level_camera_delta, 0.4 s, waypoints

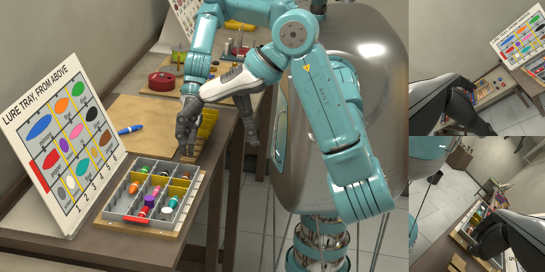R 4 832 1567, -3 100 -8, -19 -8 -98, 15, tips 15 32 124, 22 62 125, 4 62 125. L 50 511 1007, 0 100 0, 100 0 -1, 96, tips 15 12 123, 21 -106 124, 4 -106 125. Base. Camera 900, 2 45 89, 100 -5 0

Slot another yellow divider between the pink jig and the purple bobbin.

R524500659500502499501t500500500i499501500m500500500 L500500500500500500500 B500500500
